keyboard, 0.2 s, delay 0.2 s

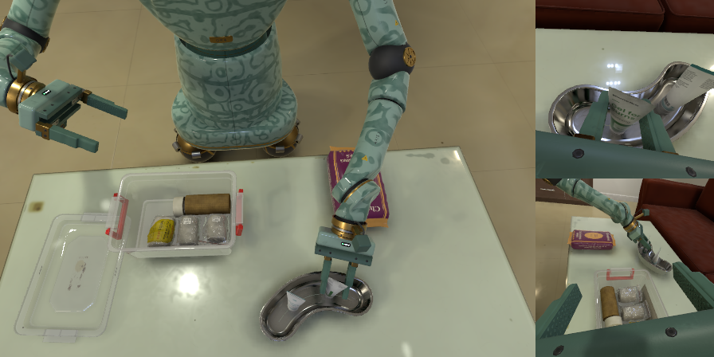R -301 488 389, 91 35 -22, -8 -38 -92, 110. L 128 724 150, -18 62 -77, -97 1 24, 35. Camera 798, -1 87 50, 100 1 0

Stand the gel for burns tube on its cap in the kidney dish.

L> f1 z22
